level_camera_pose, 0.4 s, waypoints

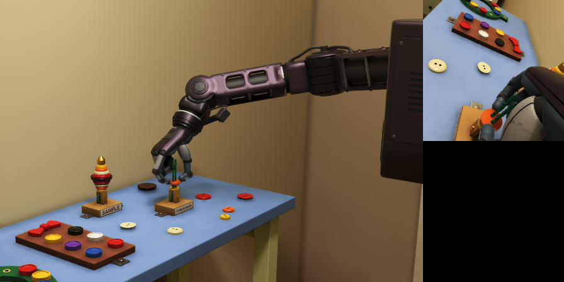R -69 369 1251, 11 98 -15, -81 0 -58, 11, tips 15 22 90, 15 55 92, 5 38 53, -8 34 48, -18 34 43. Camera 424, 0 22 98, 100 -2 0
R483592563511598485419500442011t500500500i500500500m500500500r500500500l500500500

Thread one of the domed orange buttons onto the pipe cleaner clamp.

R483595563511598485419500442000t498504498i500494498l500501499
